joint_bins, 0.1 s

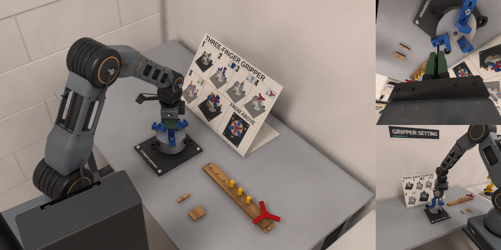R joints 67 26 111 0 43 -125, 229 -390 184, 0 0 -100, 85 -52 0, 4. Torso joints 564. Base. Camera -637 24 1162, 61 -34 -72, -49 -87 -1

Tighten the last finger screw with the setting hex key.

128 127 128 128 129 128 0 128 128 128 128
